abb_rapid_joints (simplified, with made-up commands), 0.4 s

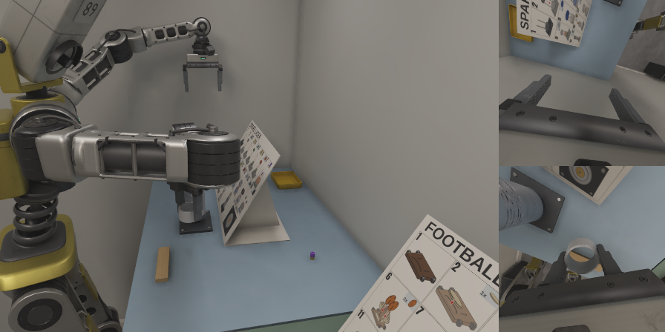R joints 92 43 -99 128 -94 83 63, 328 -129 979, 0 0 -100, 37 -93 0, 54. L joints 129 26 -128 48 -52 101 -91, 547 281 1241, 0 0 -100, -96 27 0, 110. Torso joints 467. Base. Camera 87 -863 1397, 47 81 -35, 87 -50 1
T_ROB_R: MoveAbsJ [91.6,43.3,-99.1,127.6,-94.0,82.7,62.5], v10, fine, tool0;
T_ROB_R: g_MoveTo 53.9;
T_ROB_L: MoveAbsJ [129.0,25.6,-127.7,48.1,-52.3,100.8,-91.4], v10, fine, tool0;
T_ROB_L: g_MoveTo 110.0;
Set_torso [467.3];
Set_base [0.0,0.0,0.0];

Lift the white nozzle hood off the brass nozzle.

T_ROB_R: MoveAbsJ [84.3,33.7,-101.6,127.6,-103.0,81.1,93.4], v200, fine, tool0;
T_ROB_R: g_MoveTo 43.9;
